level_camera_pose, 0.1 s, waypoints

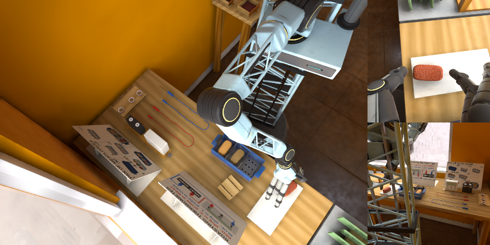R 438 1442 262, 31 86 -39, -78 -1 -63, 103, tips 0 -64 176, 30 124 157, 0 62 178, -30 124 157. Base. Camera 1526, -6 92 39, 100 6 0
R610861315531586461422499437103t500500500i500500500m500500500r500500500 B500500500

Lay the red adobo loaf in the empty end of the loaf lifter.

R609866316531586461423499437096t500504500i500498502m500494500r500499501
